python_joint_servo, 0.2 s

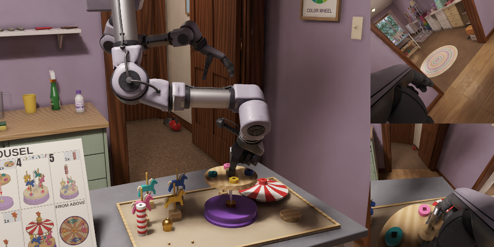R joints -3 21 90 60 -88 -61, 324 -285 147, -32 10 -94, 41 91 -4, 12, tips 15 27 124, 22 63 125, 5 45 63, -12 43 56, -28 40 51. L joints -29 31 131 11 -59 24, 359 351 311, 7 0 -100, -100 -2 -7, 96, tips 15 12 123, 26 -105 124, 5 -106 125, -16 -106 122, -40 -102 103. Torso joints 736. Base. Camera 139 -1402 612, 4 96 -28, 100 -5 -2
right.servo_j([-0.058, 0.368, 1.568, 1.050, -1.531, -1.061])
right.gripper.move(0.012)
right.move_thumb(0.015, 0.027, 0.124)
right.move_index(0.022, 0.063, 0.125)
right.move_middle(0.005, 0.045, 0.063)
right.move_ring(-0.012, 0.043, 0.056)
right.move_little(-0.028, 0.040, 0.051)
left.servo_j([-0.497, 0.543, 2.290, 0.201, -1.038, 0.427])
left.gripper.move(0.096)
left.move_thumb(0.015, 0.012, 0.123)
left.move_index(0.026, -0.105, 0.124)
left.move_middle(0.005, -0.106, 0.125)
left.move_ring(-0.016, -0.106, 0.122)
left.move_little(-0.040, -0.102, 0.103)
torso.move(0.736)
base.move(0.000, 0.000, 0.000)

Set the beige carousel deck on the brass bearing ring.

right.servo_j([-0.015, 0.322, 1.408, 1.004, -1.474, -1.172])
right.gripper.move(0.000)
right.move_thumb(0.019, 0.044, 0.119)
right.move_index(0.021, 0.046, 0.119)
right.move_little(-0.028, 0.041, 0.051)
left.servo_j([-0.497, 0.544, 2.289, 0.202, -1.037, 0.427])
